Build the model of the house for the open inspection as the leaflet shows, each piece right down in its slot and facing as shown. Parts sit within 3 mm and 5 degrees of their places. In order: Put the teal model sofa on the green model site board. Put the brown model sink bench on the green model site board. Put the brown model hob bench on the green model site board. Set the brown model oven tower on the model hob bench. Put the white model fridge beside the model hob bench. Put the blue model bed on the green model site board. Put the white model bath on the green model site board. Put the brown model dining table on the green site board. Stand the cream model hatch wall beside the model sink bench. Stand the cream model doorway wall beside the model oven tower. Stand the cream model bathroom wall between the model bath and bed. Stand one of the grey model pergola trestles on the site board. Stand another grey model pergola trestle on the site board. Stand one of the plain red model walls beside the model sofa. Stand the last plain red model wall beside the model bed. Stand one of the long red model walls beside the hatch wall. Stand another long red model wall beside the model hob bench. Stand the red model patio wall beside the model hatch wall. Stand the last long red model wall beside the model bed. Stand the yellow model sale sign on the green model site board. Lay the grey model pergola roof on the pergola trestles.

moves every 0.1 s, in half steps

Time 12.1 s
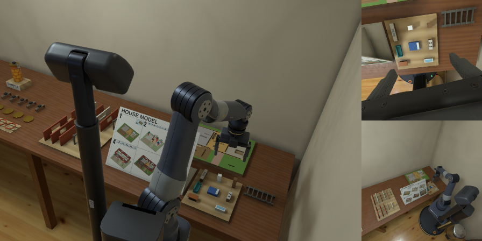C535 R570712484501600501597500475110e518614429

hold
R500494500
R500482500e500482500
R499466498e500464500
R499452498e499454498
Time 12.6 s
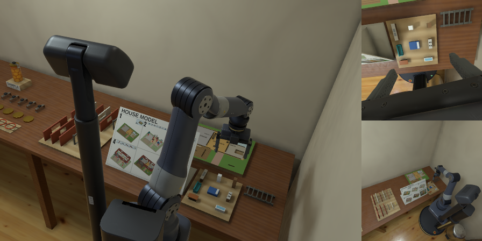C535 R570706484501600501597500475110e518610429

R499446498e497456497
R500448500e497458497
R500460500e500460500
R500462500e501460502
R499462498e500460500
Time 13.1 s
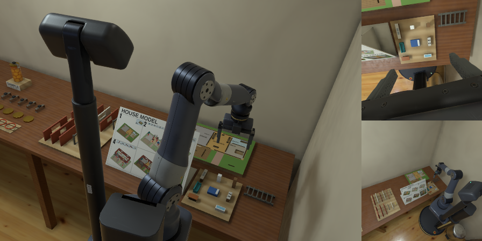C535 R570694484501600500597500475110e518599429

R499468498e503462503
Re503472505
hold
R500500500
hold
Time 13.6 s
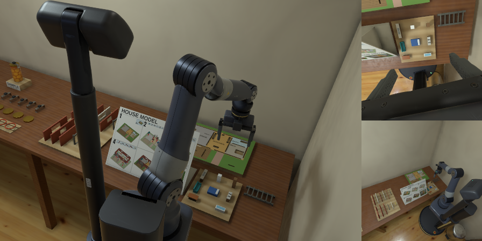C535 R570691484501600500597500475110e518593429

hold
hold
B504504498
B511510495
B520518491
B528525487
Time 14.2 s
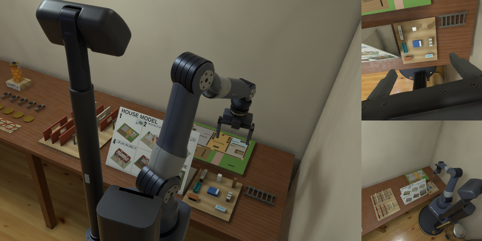C535 R569691488500600501596500473110e516593434

B536532484
B541536482
B546540479
B548542478
B550544478
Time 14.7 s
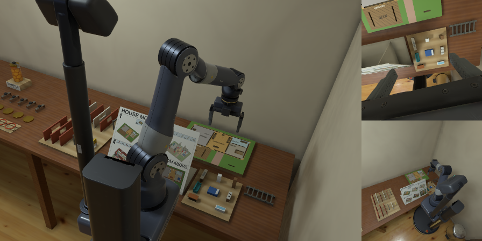C535 R562691510501600501594500466110e506593460

B549543478
B548542478
B542537481
B537533483
B530527486
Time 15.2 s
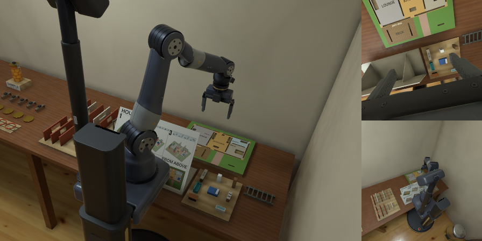C535 R557691534501600500591499459110e497593488

B524521489
B515513494
hold
hold
hold
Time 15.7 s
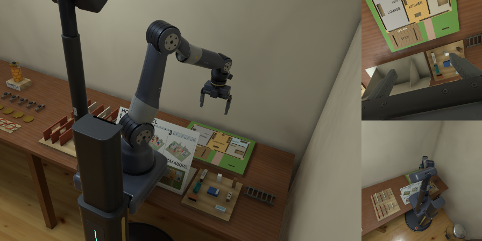C535 R555691541501600500590500457110e494593496

hold
hold
hold
hold
R498500486502486499460
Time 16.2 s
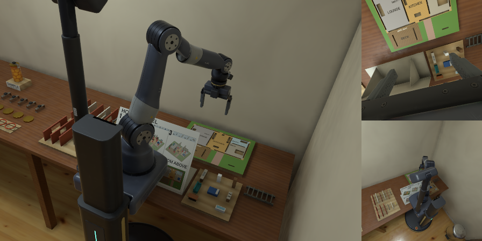C535 R555691540501600501591500459110e494593496

R493500472504472498460
R492498464504468498462
R493500461504466500500
R493500461504464500500
R494500463504464500500
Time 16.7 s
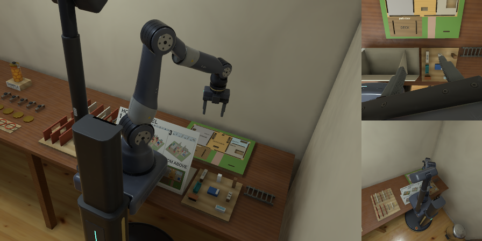C535 R553691531501600505599500489068e490592491

R492498464504464500500
R494500463504464500500
R494500463504464500500
R494500463504464500500
R493498461504464500500
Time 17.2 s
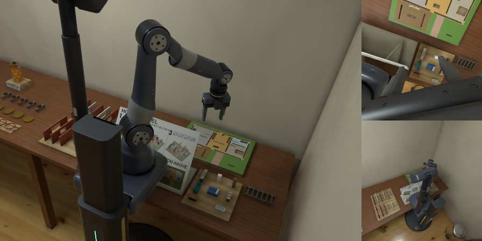C535 R552691521499600509597499524068e486591486

R491500462504464500500
R492500464504466503500
R494502463504464503500
R494504463504464503500
R491508462504464503500
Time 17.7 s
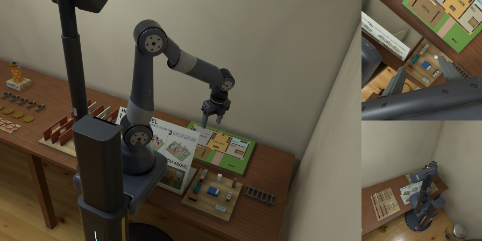C535 R549692511493599512584499554068e484590484

R491512462504464503500
R491518462504464503500
R491526462504464503500
R489534463504466503500
R489546463502466504500
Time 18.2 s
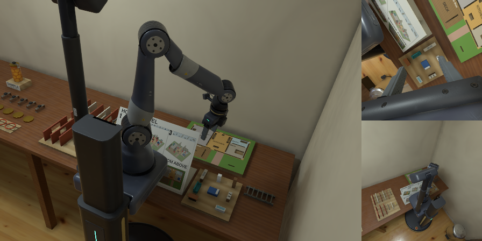C535 R547699500487598512561499579068e487591483

R487558464502466504500
R488574466502466504500
R489588468501472502500
R492596473500484500500
R492602477500494500500
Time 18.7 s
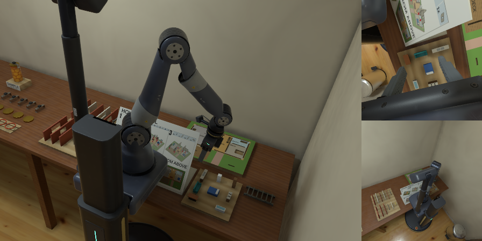C535 R544722492482598509541499591068e503595483

R492604484
R495602489
R497602493
R497598495
R498586496
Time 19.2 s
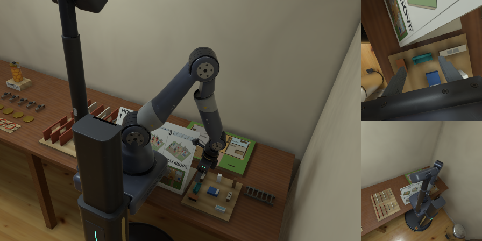C535 R543750489481598509541500591068e529609483

R499570498
R500548500
R500528500
R500512500
hold
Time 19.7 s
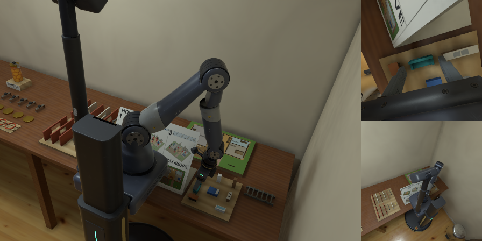C535 R543759489482598509541499591068e539619484

hold
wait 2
R497520499500500500497
R496538497500500500497
R496540497
R497532499
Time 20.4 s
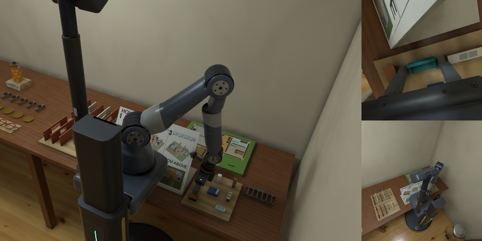C535 R542767489482598509541500591065e544624484

R500518500
hold
hold
R498498501500500500460
R498500501500500500460
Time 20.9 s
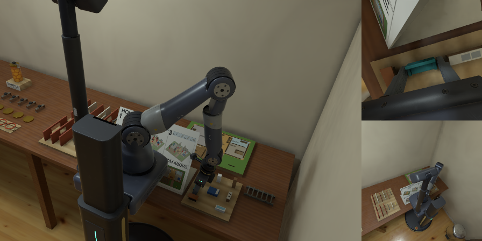C535 R542768489482598509541500591057e546626484

R498500501500500500460
R498500501500500500490
R498498501500500500490
R499488498500500500490
R500472500
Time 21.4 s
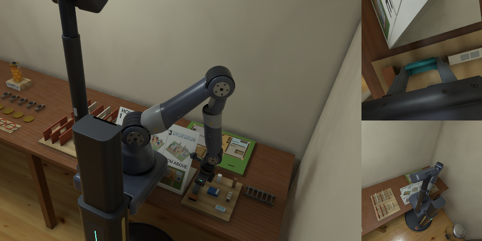C535 R542766489482598509541500591055e545625484

R505450506
R515436517
R537448540
R555468565
R560488580
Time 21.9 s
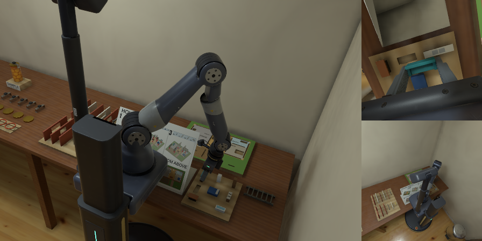C535 R552754500482598508541500591055e536616489

R556498586
R548500592
R537498597
R526498601
R515500601
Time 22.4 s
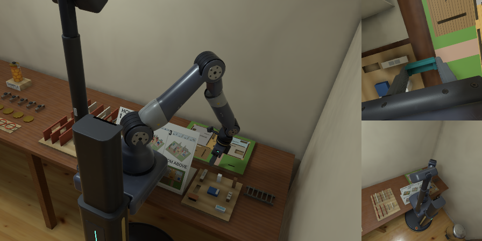C535 R562754526482598508541500591055e537621505

R502500603
R493500603
R484498601
R477498602
R469500599
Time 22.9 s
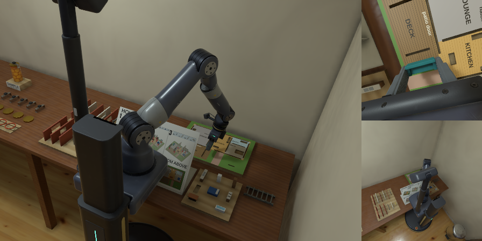C535 R559754554482598509541500591055e533625521

R466500596
R464498597
R461498596
R459498595
R458498593
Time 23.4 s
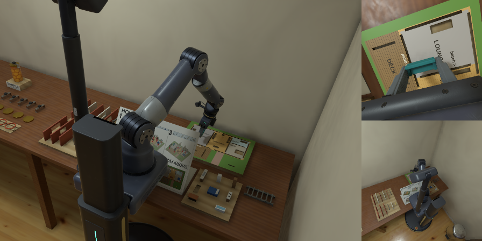C535 R549754581482598509541499591055e525630535

R460500594
R465504590
R473518570
R482530546
R491530522
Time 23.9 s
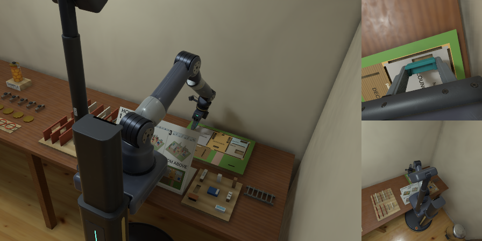C535 R542759600481598509541500591055e519639547

R497524504
R501512497
hold
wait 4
R500498496
hold
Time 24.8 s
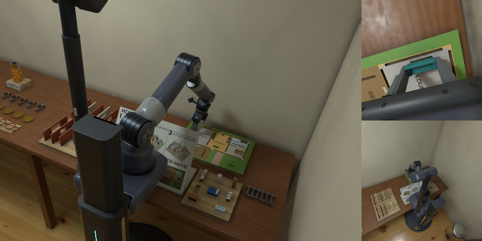C535 R542761599481598509541499591055e520641548

hold
hold
R497504499
R497510499
R499512498
R499510498
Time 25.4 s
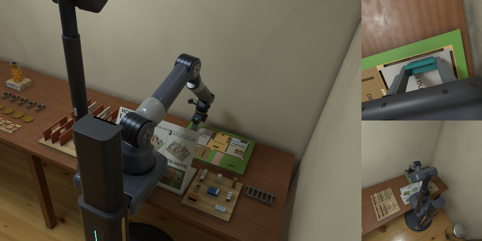C535 R542764600481598509541499591055e520642548

R499508498
R499508498
R499510498
R499510498
R499506498
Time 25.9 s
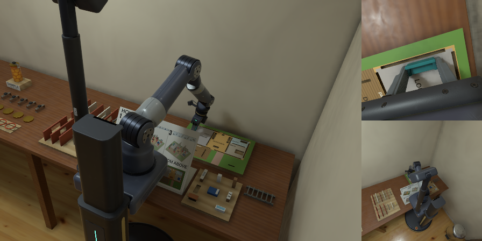C535 R542766600482598510541499591055e521644549

hold
hold
R499500498500500500511
hold
hold
hold
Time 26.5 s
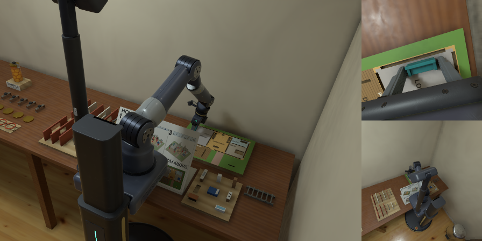C535 R542767600481598509541499591066e521645549

R501486497
R501466497
R506450484
R514440456
R526452428500500500523
